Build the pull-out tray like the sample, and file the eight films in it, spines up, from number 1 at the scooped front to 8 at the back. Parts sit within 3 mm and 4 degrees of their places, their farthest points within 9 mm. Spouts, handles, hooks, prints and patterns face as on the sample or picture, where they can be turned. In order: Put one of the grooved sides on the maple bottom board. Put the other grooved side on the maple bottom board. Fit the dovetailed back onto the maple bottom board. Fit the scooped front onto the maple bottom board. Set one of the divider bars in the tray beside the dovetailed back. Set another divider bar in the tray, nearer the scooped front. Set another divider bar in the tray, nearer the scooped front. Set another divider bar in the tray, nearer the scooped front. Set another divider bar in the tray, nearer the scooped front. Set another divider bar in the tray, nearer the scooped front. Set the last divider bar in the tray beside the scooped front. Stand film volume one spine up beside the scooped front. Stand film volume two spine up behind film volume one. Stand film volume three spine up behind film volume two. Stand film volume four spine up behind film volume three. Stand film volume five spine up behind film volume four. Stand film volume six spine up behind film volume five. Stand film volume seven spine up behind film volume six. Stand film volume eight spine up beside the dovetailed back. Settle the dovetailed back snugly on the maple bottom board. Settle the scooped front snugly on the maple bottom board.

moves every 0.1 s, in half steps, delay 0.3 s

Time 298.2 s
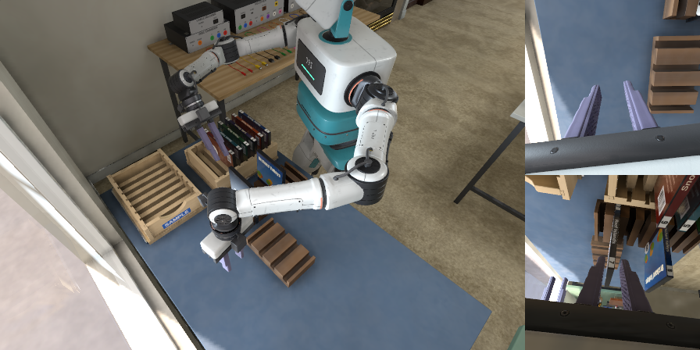C550 R465682419544573448576500565025e464643522 L477695335500600500565500576038e551623348

R528546466
R527544468
R525544471
R524540473
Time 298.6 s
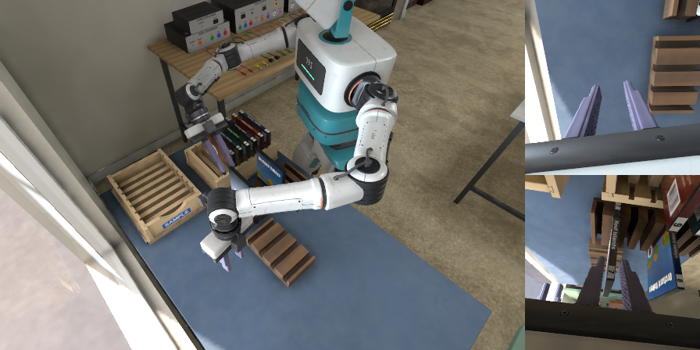C550 R470692412545573448576499565025e466648517 L477695335500600500565500576038e551623348

R523536474
R516528480
R512520486
R506510492
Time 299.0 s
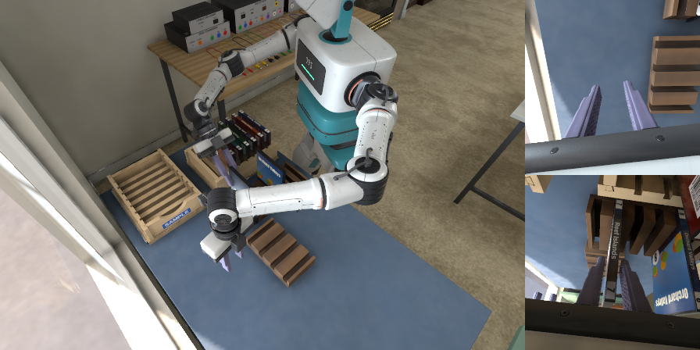C550 R476701406545573448576499565025e469652512 L477695335500600500565500576038e551623348

hold
hold
R499500502500500500485
hold
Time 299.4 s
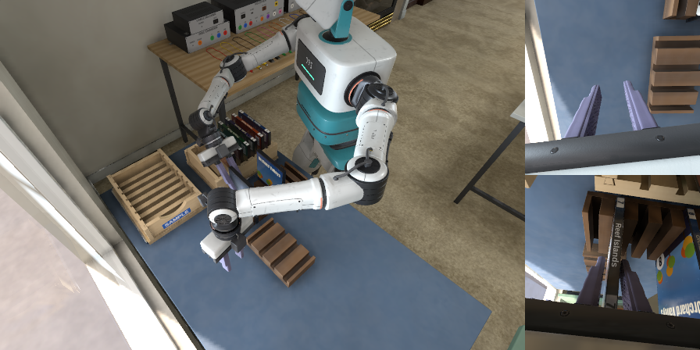C550 R478705403545573448576499565025e470654510 L477695335500600500565500576038e551623348

R500500500
hold
hold
hold
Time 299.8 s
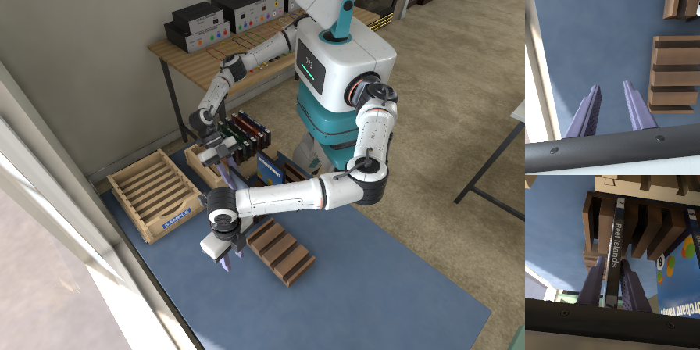C550 R478705403545573448576499565024e470654510 L477695335500600500565500576038e551623348

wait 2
R500488500
R500472500
R500448500
R500426500
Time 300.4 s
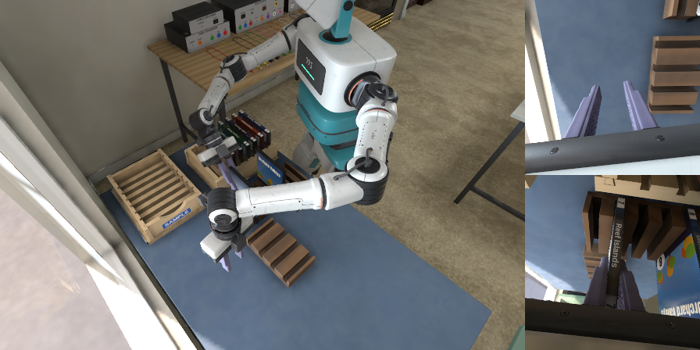C550 R478704403545573448576499565014e470653510 L477695335500600500565500576038e551623348

R499406502502496501500
R501396503503492502500
R501392506505484506500
R500394510507476507500
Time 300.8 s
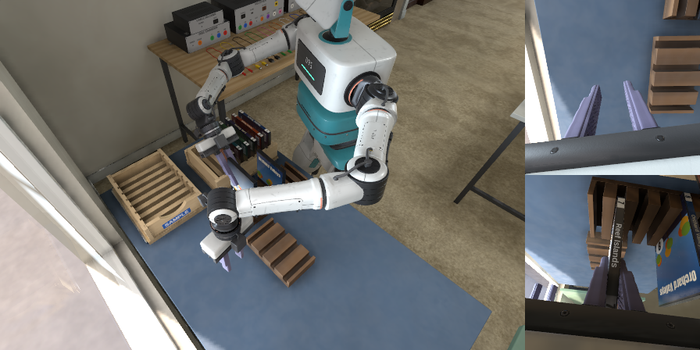C550 R478689403545574449576500565014e467645510 L477695335500600500565500576038e551623348

R500396514509470508500
R499404519509466511500
R497424525510466514500
R497448529509468516500
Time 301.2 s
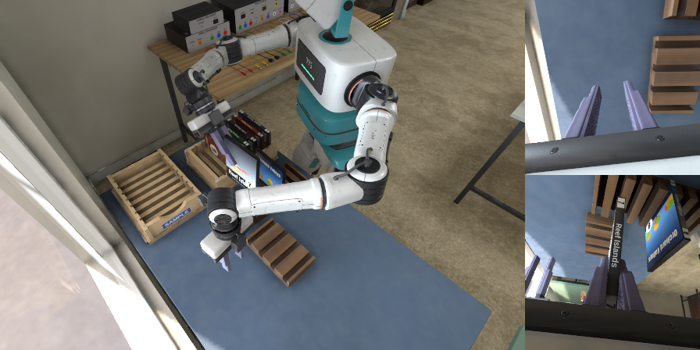C550 R478665405548579461563499577014e469628501 L477695335500600500565500576038e551623348

R493472534507466515500
R491492538505466513500
R492500543505466513500
R490502546506466516500
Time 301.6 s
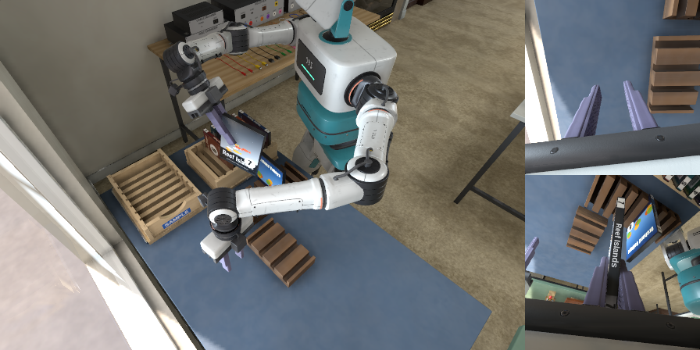C550 R477652412547586479541500591014e477615491 L477695335500600500565500576038e551623348

R489502551503466517500
R490502554501468516500e479476537
R491502555501468516500e481468545
R491500555501466516500e485470543
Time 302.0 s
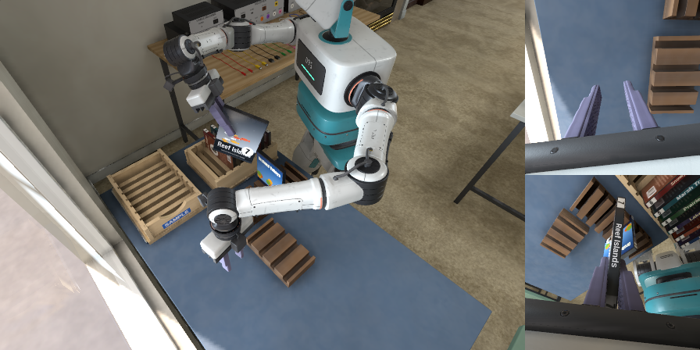C550 R475653422540592494516500599014e476613493 L477695335500600500565500576038e551623348

R491500555500466514500e484472547
R490500554499466516500e487470551
R491500552497466515500e490468554
R491500552497466515500
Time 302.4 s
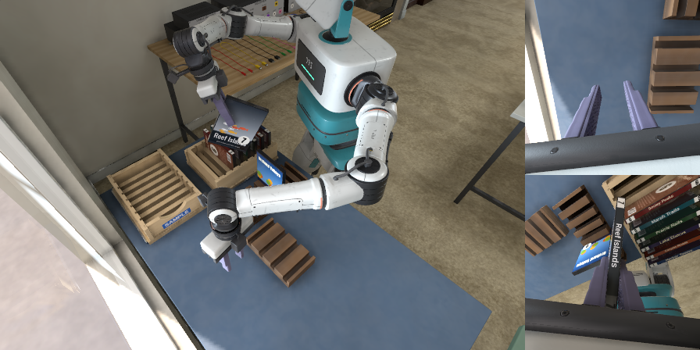C550 R473653434528596503490500599014e472606503 L477695335500600500565500576038e551623348

R489500551495468514500
R487500547495468514500
R485500543494466513500
R484500540494466513500
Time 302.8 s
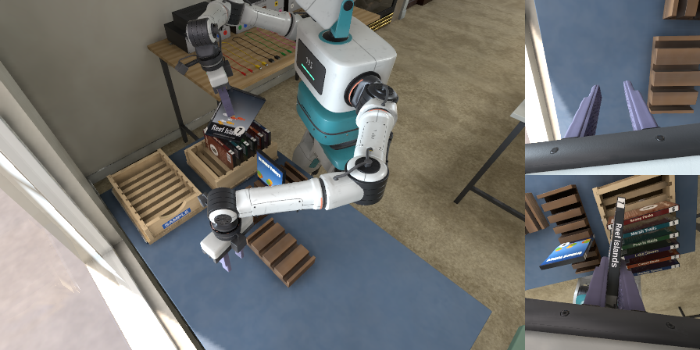C550 R471653446515599506464500593014e470601516 L477695335500600500565500576038e551623348

R481500535491466513500
R478498531491466513500
R478498529490468510500
R476500525490468510500
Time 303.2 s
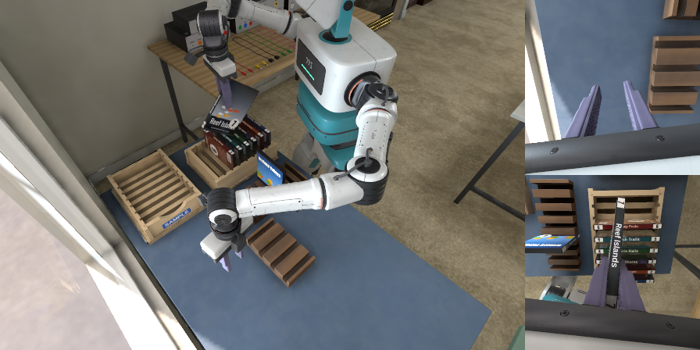C550 R467653455503600502441500581014e467600527 L477695335500600500565500576038e551623348

R475500519489466509500
R473500515489466509500
R470498511487468508500
R471498507485468507500
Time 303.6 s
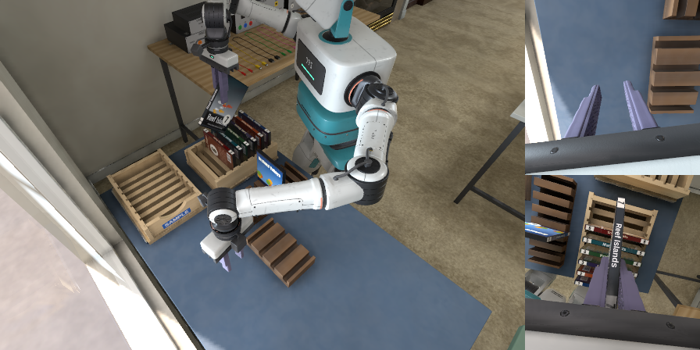C550 R462653460495600493422500563014e466603538 L477695335500600500565500576038e551623348

R471500500485466507500
R473498496485466507500
R474498492484466506500
R476498489484466506500
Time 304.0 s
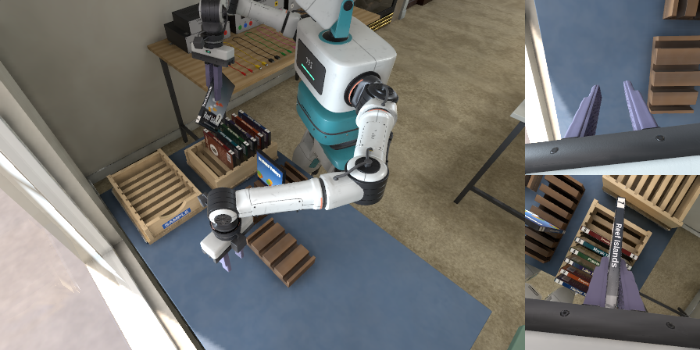C550 R455653462492598481409501541014e466607547 L477695335500600500565500576038e551623348

R480498486485468504500
R482498483484468501500
R485498480483466500500
R488498479483466500500
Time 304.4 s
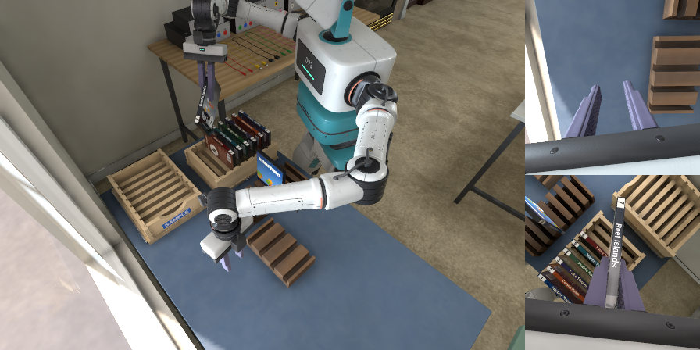C550 R450653460495595468401500516014e465613552 L477695335500600500565500576038e551623348

R491498482483466500500
R494498481484466499500
R495498482485466497500
R497498483485466497500
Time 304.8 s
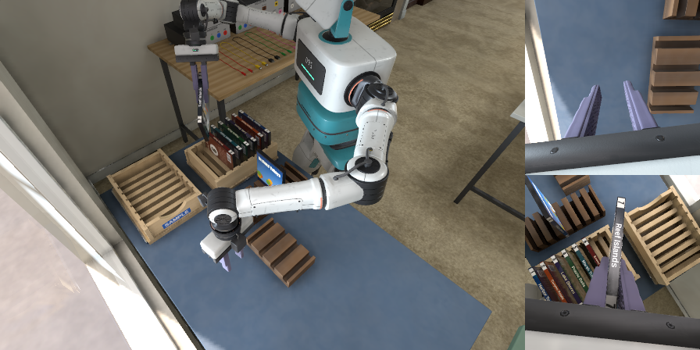C550 R447652455505589456401500489014e464619553 L477695335500600500565500576038e551623348

R499506487483468496500
R501516491485468494500
R502542494486466493500
R503566495486466493500
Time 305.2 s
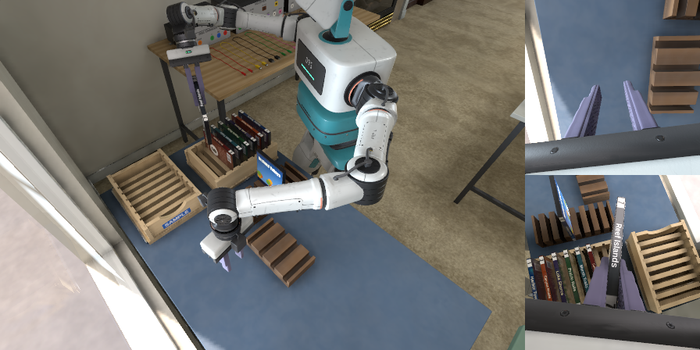C550 R446653452520583448407500464014e463624550 L477695335500600500565500576038e551623348

R505588496488470492500
R506598499490474493500
R503594499493480495500
R502582501497488498500
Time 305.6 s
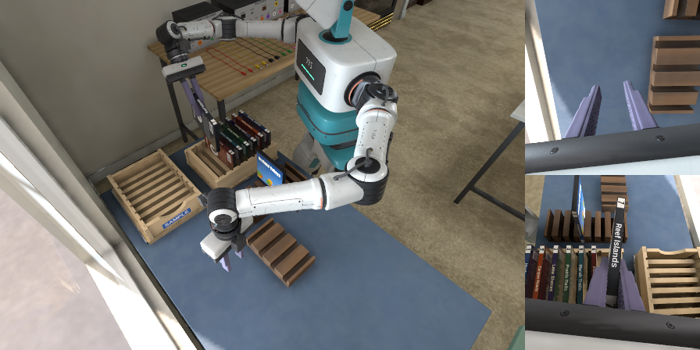C550 R447666451538576447419501442014e462635546 L477695335500600500565500576038e551623348

R502558501
R500534500
R500514500
R500504500500500500500
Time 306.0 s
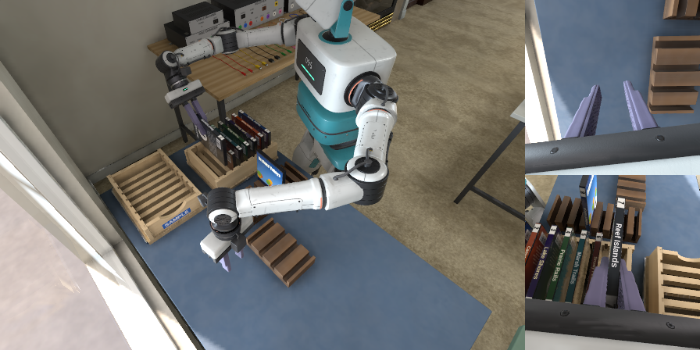C550 R448684451546573449425501434014e463644543 L477695335500600500565500576038e551623348

hold
hold
R500506500
R500512500498500499500
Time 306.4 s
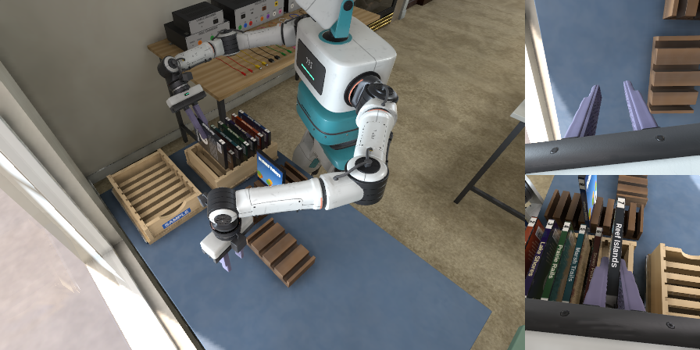C550 R448686451546573449425500434014e464645543 L477695335500600500565500576038e551623348

R503516499
R504518498
R502520497
R501522498498500499500
R499522502497500498500
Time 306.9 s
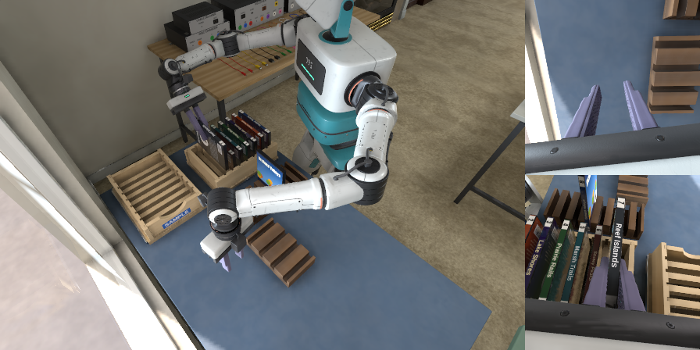C550 R448689450546572448425500434014e464647544 L477695335500600500565500576038e551623348

R498520503
R499520502498500499500
R499520502
R497518501
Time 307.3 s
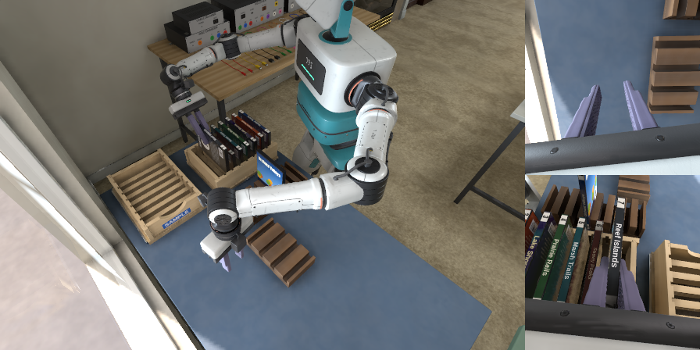C550 R448694450547571447425500434014e465650544 L477695335500600500565500576038e551623348

R498514499
R500508500
hold
R500500500498500499500
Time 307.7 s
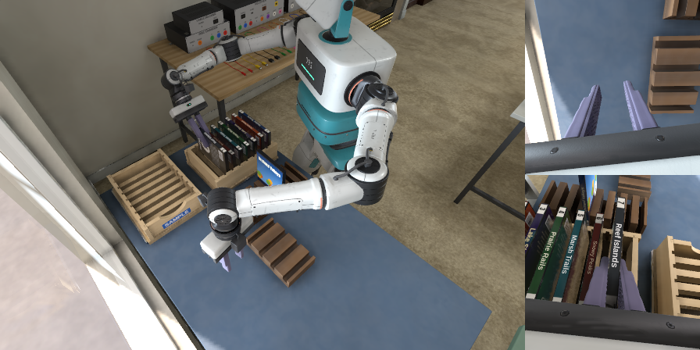C550 R448698451547571447425500434014e465652543 L477695335500600500565500576038e551623348

hold
hold
R500508500
R499518502498500499500
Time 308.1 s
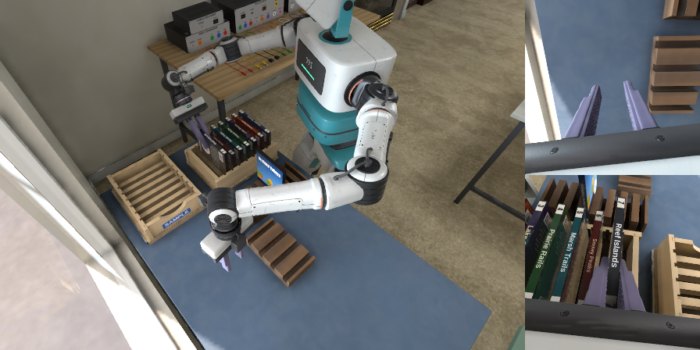C550 R448699451547570447425500434014e465652543 L477695335500600500565500576038e551623348

R498528503497500498500
R498532503497500498500
R499530502
R500520500498500499510
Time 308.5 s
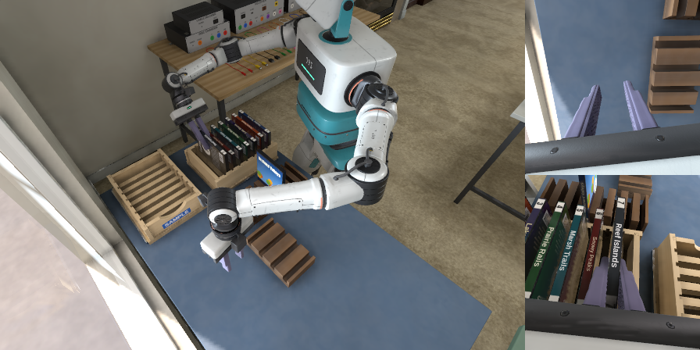C550 R448702451548569446425500434014e466654543 L477695335500600500565500576038e551623348

R500510500500500500504
hold
hold
hold
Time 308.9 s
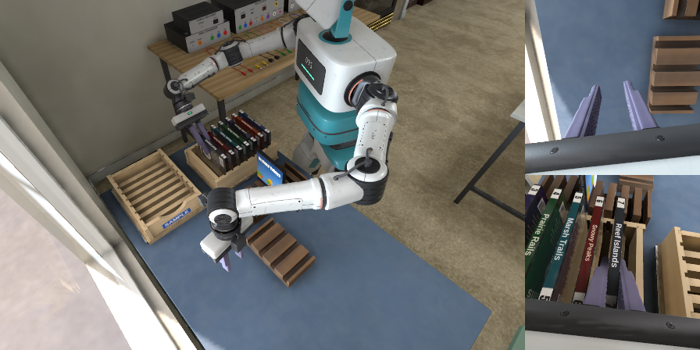C550 R448707451549568445425500433014e467656542 L477695335500600500565500576038e551623348

hold
hold
hold
hold
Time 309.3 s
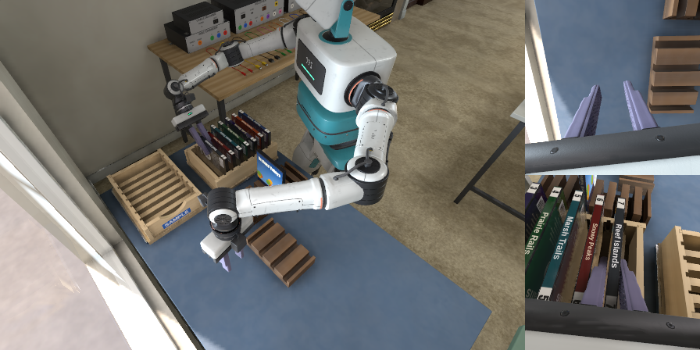C550 R447707451548568445425500433018e467656542 L477695335500600500565500576038e551623348

hold
hold
hold
hold
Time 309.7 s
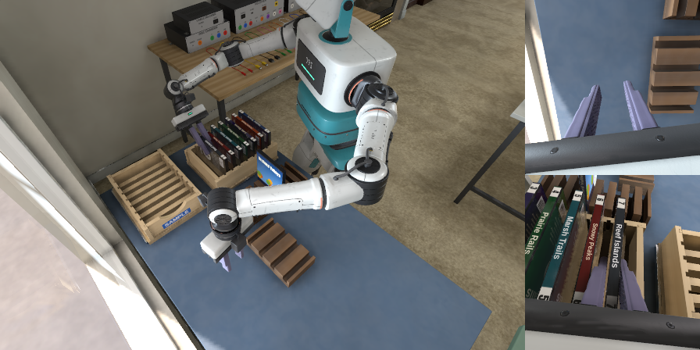C550 R447707451548568445425500433018e467656542 L477695335500600500565500576038e551623348

R500490500
R500474500
R500448500
R500426500
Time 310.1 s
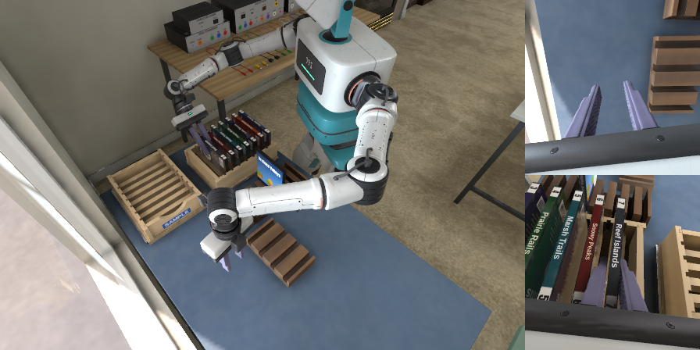C550 R447707451548568445425500434018e466656542 L477695335500600500565500576038e551623348

R498410499500502500500
R500404500502504501507
R498418499503512502500
R498440499507518505500
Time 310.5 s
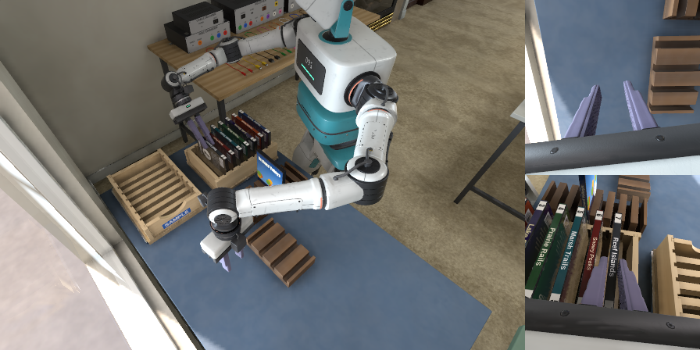C550 R447694451548568445425500434018e465650544 L477695335500600500565500576038e551623348

R496468499510524507500
R496488499512530508500
R496500499514532507500
R496502499515532506500
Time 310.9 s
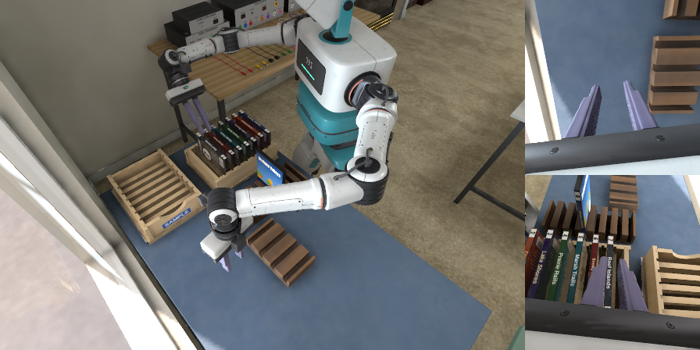C550 R447678451540572443418500442025e464643549 L477695335500600500565500576038e551623348

R498504499515534506500e500474514
R500504500515534506500
R503502499515534503500
R504502501516534501500
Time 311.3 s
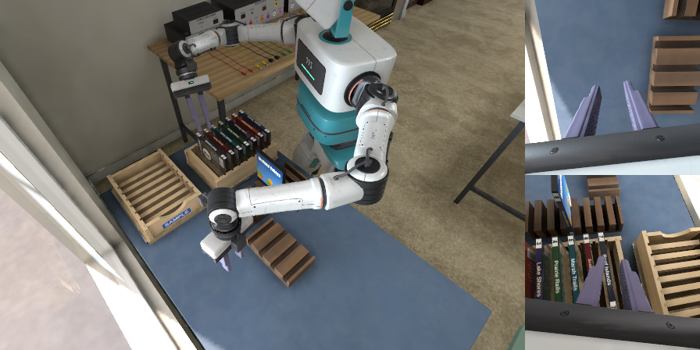C550 R446678451521580444407500464025e464638555 L477695335500600500565500576038e551623348

R507502500516532501500
R508502498516532501500
R510502500517534500500
R514502500517534500500
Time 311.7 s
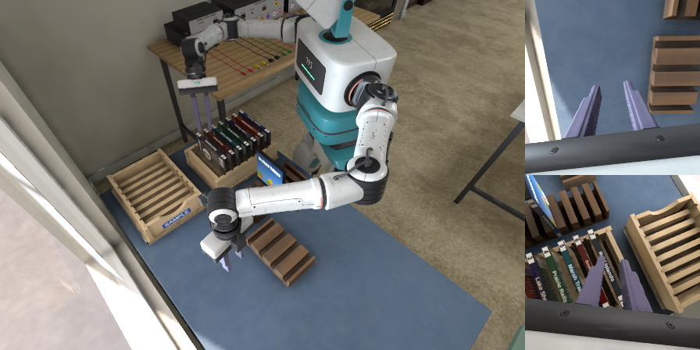C550 R447678451505587451401500490025e464633554 L477695335500600500565500576038e551623348

R514502500517534497500
R516502499517534497500
R518502498517532497500
R520502499516532494500
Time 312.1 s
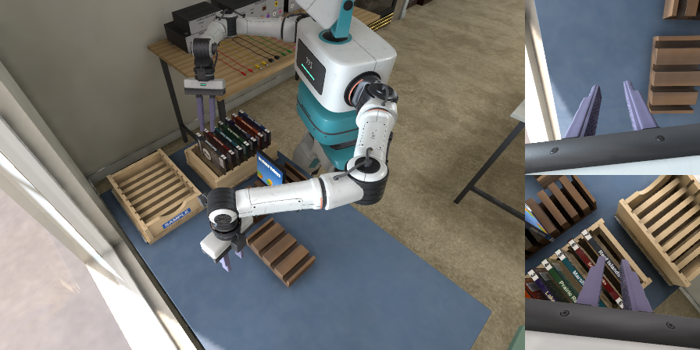C550 R449679451494593463401500515025e463628548 L477695335500600500565500576038e551623348

R522502500515534493500
R523500499515534493500
R524500497516534491500
R524500497514534490500
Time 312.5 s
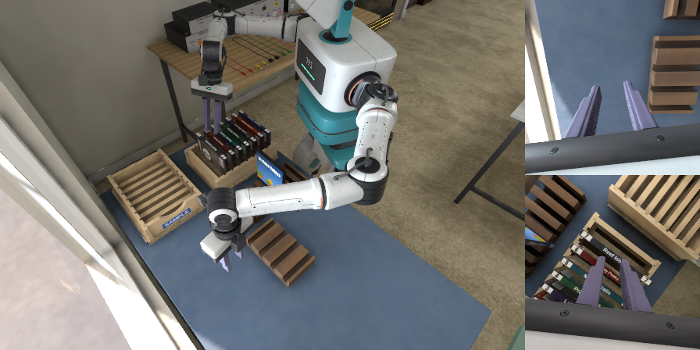C550 R453679450490597477408500540025e462624539 L477695335500600500565500576038e551623348

R526500498512532489500
R526502498512532489500
R526502498512534489500
R526500498511534488500
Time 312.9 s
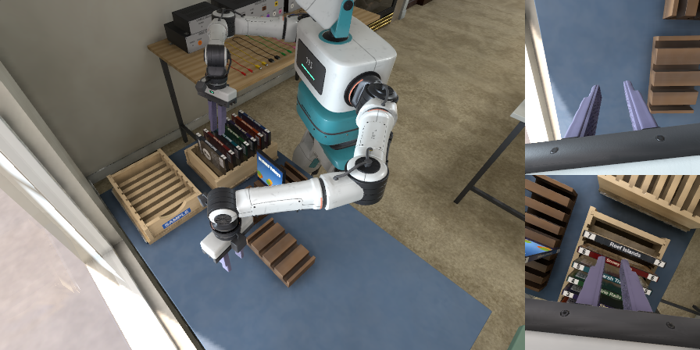C550 R459679450492599490422500562025e462621530 L477695335500600500565500576038e551623348

R527500496509532487500e505490472
R526500494509532487500e505492475
R526498494507532486500
R528500495509532484500
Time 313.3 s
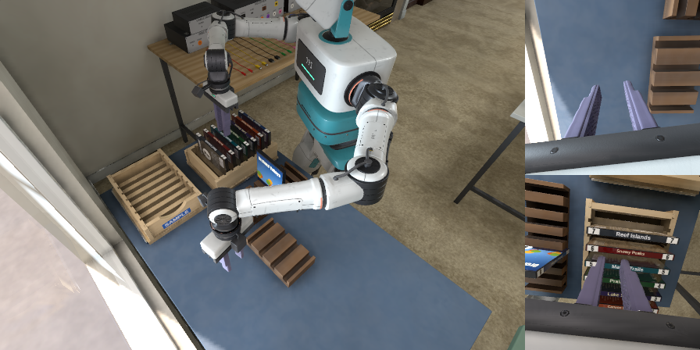C550 R465680449500600500441500580025e463620523 L477695335500600500565500576038e551623348

R528500495507534483500
R529500493506534485500
R526498494503532485500
R526498494503532485500
